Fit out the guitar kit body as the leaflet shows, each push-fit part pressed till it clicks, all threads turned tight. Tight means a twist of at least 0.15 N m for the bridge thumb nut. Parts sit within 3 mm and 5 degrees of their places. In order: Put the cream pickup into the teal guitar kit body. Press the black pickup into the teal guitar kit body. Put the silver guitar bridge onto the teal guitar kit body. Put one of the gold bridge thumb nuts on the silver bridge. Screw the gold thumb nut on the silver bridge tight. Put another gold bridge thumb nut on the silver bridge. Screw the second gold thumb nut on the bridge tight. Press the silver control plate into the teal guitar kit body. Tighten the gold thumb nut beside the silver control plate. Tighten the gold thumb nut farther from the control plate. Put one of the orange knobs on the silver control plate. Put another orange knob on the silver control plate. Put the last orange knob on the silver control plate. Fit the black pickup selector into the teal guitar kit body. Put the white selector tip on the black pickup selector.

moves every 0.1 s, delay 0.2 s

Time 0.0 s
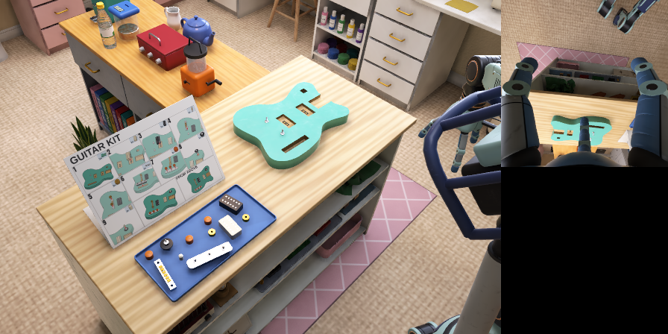C548 R645709461500600500407500464142t500418647i571541647m429541647e648630377

hold
R500498500
R500493500e500493500
R500486500e500485500
R500480501e500480500
R500475501e500479499
R500472500e500479499
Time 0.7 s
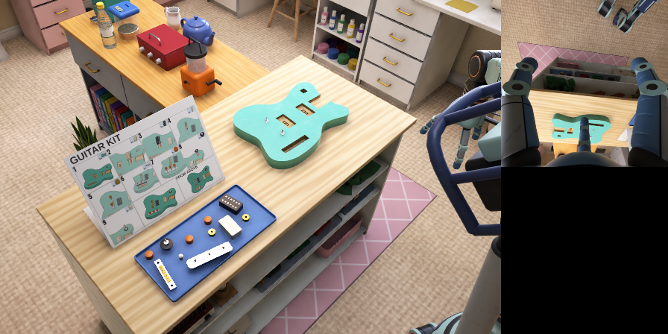C548 R645704461500600500407500464142t500418647i571541647m429541647e648627376

R500475500e500479499
R499479501e500479500
R499480501500500500500e500478500
R500479500e500477500
R500479500e500477500
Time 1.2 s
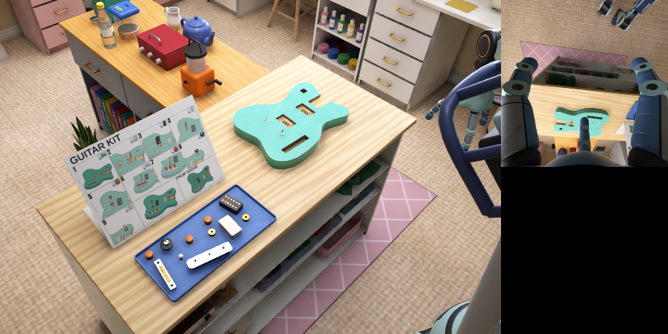C548 R644691461500600500407500464142t500418647i571541647m429541647e648616376

R500480501e501476500
R500480501501500500500e501475500
R500480501e501475500
R500483500500500500500e501476501
R500488499499500500500e501478503
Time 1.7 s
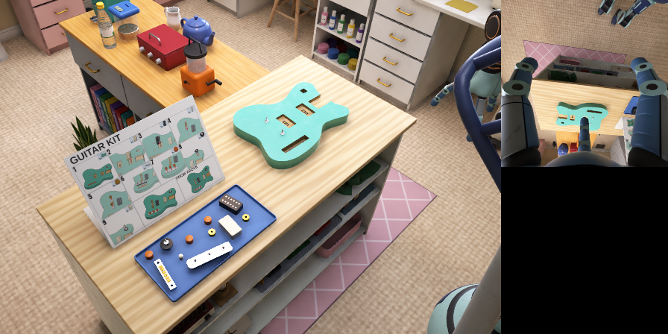C548 R644679462500600501407500464142t500418647i571541647m429541647e648603376

R500495498e501486503
R500501499499500500500
hold
hold
hold
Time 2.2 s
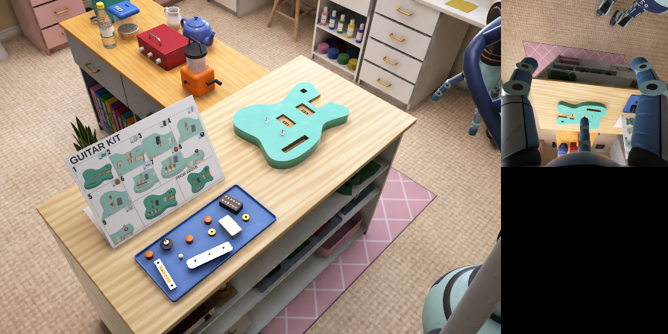C548 R644676462500600499407500464142t500418647i571541647m429541647e648594377

hold
B504501503
B512503509
B524505518
B535508527
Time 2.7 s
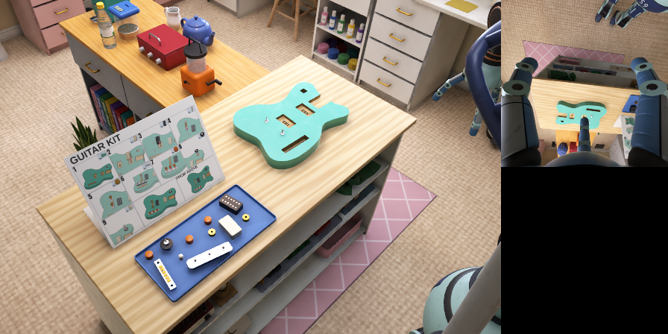C548 R644675462500600500407499464142t500418647i571541647m429541647e648594377

B545512535
B553514541
B558515545
B561516547
B562517548
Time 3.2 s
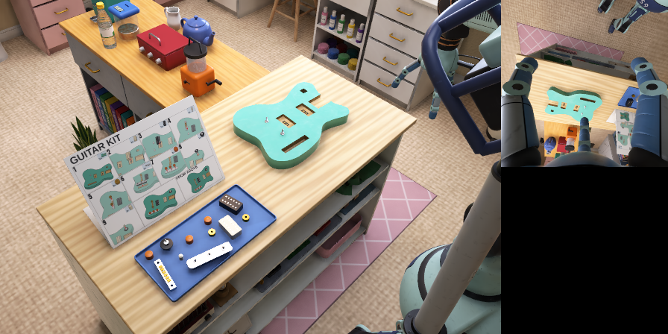C548 R617675479500600500412500453142t500418647i571541647m429541647e634594394

B561517547
B558516545
B551513539
B541510533
B531508525
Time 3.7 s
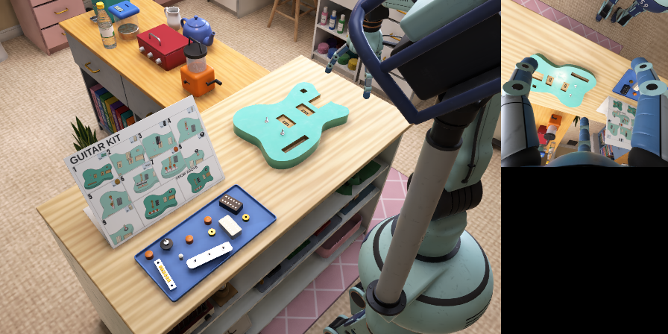C548 R575676498500600499422500438142t500418647i571541647m429541647e607594417

B521506517
B510502508
hold
hold
hold
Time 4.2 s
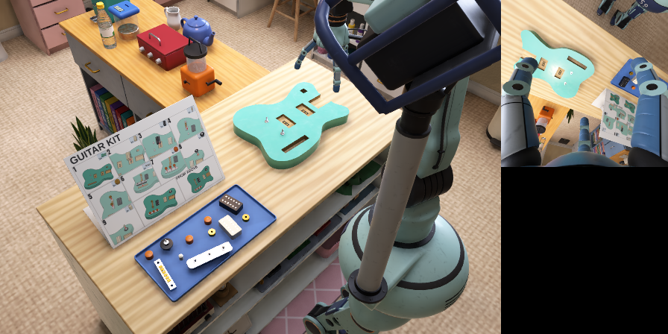C548 R559676503500600499426500433142t500418647i571541647m429541647e594594426

hold
hold
hold
hold
hold
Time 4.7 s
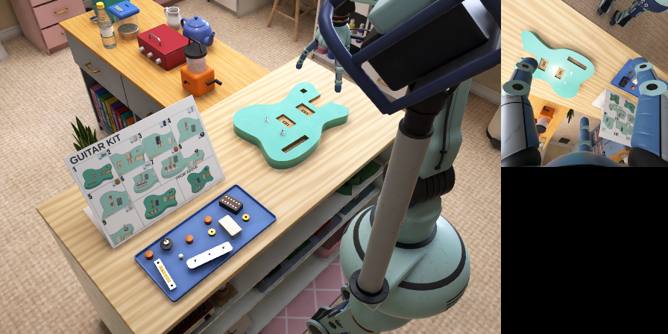C548 R560675503500600499426500433142t500418647i571541647m429541647e594594426

hold
R493508492500505500500t500503500i497498500m503498500
R485517484500511500500t500512500i490494500m510494500
R478524476500515500500i490494500m510494500
R474529471500518500500t500510499i491495499m509495499
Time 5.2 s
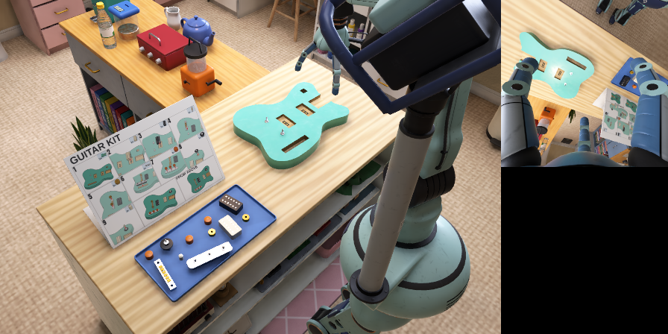C548 R558678500500600499422500437142t500420647i569540647m431540647e594594425

R472531469500520500500t500507500i491495500m509495500
R472531470500520501500t500505500i490495500m510495500
R471531470499520501500t500505500i490494500m510494500
R471532469499520501500t500506500i490494500m510494500
R471532469500520501500t500508500i490494500m510494500
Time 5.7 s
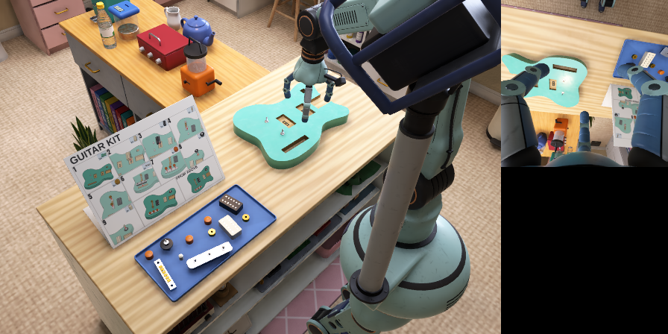C548 R543694485501600500406501467108t500435647i553530647m447530647e593594424

R472531469500520501500t500508500i490494500m510494500
R472531469499520501500t500509500i490494500m510494500
R472531470499519501500t500508500i495497500m505497500
R471532470499520501500t500509500i495498500m505498500
R471531470500520501500t500511500i496498500m504498500
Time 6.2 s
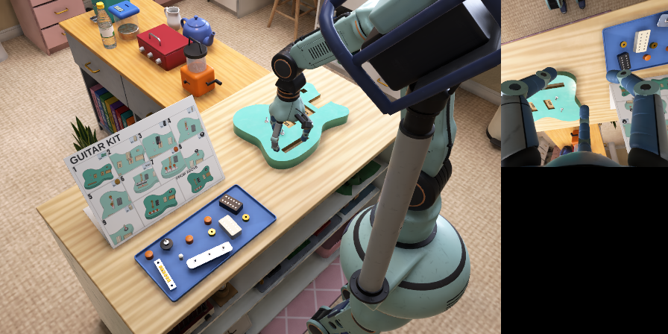C548 R528711468501600500400501504077t500447647i538522647m462522647e585596427

R472531470500520501500t500503500i494497499m506497499
R472531470499520501500t500516497i478487493m522487493
R472531470499520501500t500505499i495497499m505497499
R471531470499520501500t500518496i485491495m515491495
R471532470500520501500t500496501i512507503m488506503
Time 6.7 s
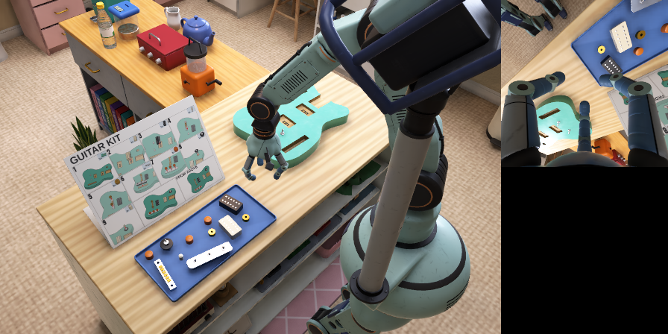C548 R513728452501600500409501541046t500463646i524514644m476514644e568601430

R472532470500519501500
R472533470499519501500
R474532473499518501500t500497501
R481528481499513501500
R489522490500507501500
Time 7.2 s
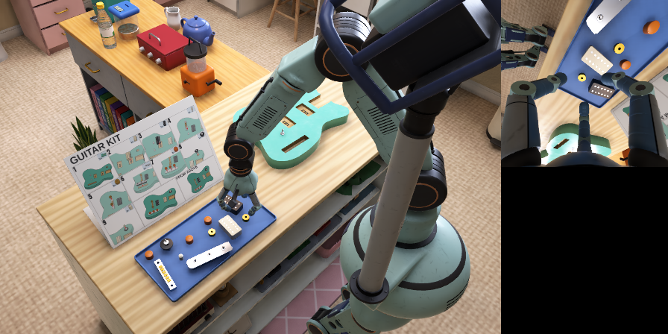C548 R498746435501600500430500571060t500461646i533519646m467518646e548611428

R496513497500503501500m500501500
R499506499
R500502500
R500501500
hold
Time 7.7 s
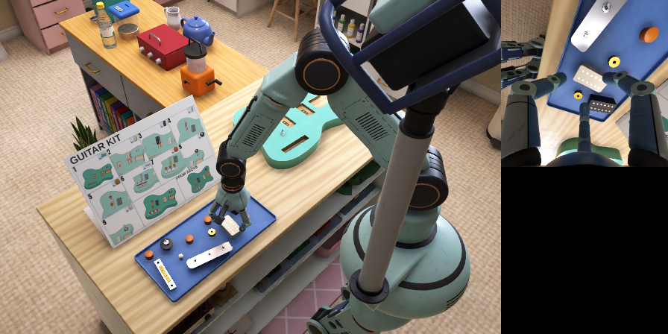C548 R493754431500600500437500578062t500461647i534520646m466519646e539618426

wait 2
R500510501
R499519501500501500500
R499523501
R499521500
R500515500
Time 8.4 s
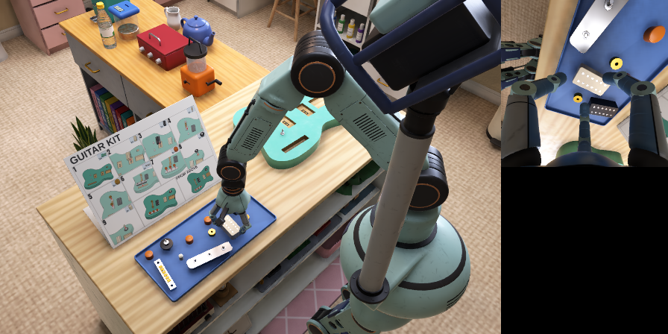C548 R493758431500600500437500578062t500461647i534520646m467520646e537621427

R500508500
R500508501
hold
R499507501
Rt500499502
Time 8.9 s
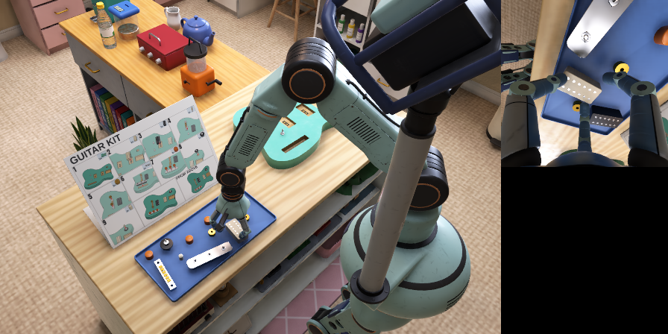C548 R493764431501600499438501578061t500462645i534520646m466520646e533625428

R499506501
R499500501t500498502
R499493501t500498502
R500484501
R500476501
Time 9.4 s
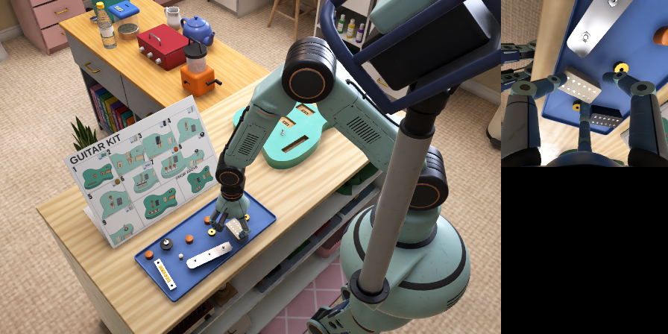C548 R493763431501600499438502578062t500461647i534520646m466520646e533624428

R500480501
R500489500t500501499
R499496500
R500498500
hold
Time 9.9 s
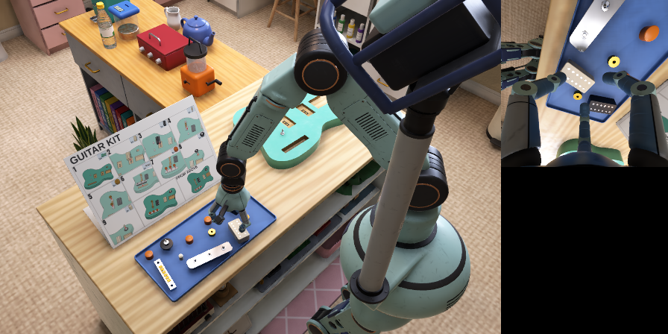C548 R493755432500600500438500578062t500461647i534520646m466520646e539619427

hold
hold
R499503499
R499506499
R500506500
R500504500
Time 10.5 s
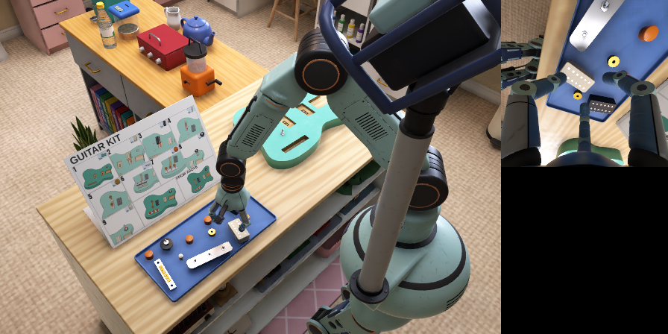C548 R493755431500600500438500578062t500461647i534520646m466520646e539619427

R500503500500499500500
hold
hold
hold
hold
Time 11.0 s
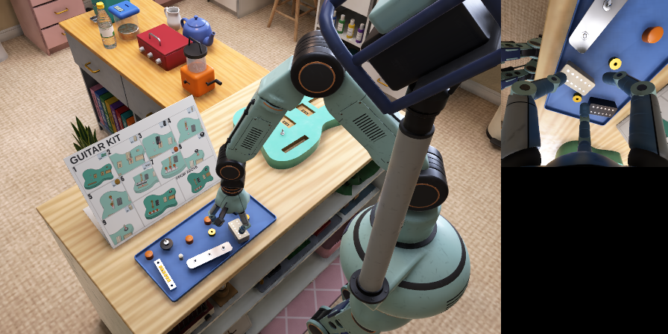C548 R493757431500600500437500578062t500461647i534520646m466520646e537620427

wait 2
R506500496500505500500
R512500492500510500500
R514499492500510500500
R511500494500508500500
R506500496500506500500
R504500498
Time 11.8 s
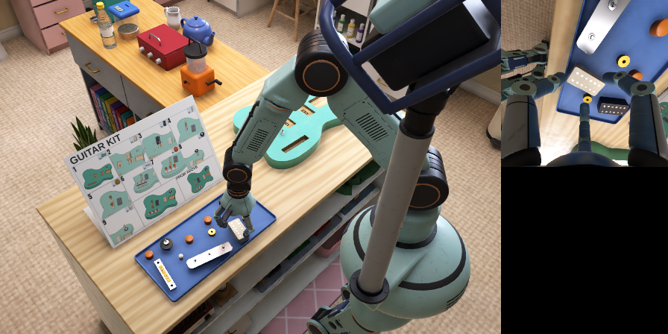C548 R497757429500600500447500585062t500461647i534520646m466520646e539618425

hold
hold
hold
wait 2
R500507499500501500500
R500515499
